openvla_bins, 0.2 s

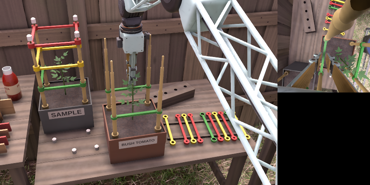R -34 -62 1289, -1 81 59, 23 58 -79, 21. Base. Camera 1000, 1 -81 -58

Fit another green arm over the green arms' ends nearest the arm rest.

128 99 105 127 113 118 30 128 128 128
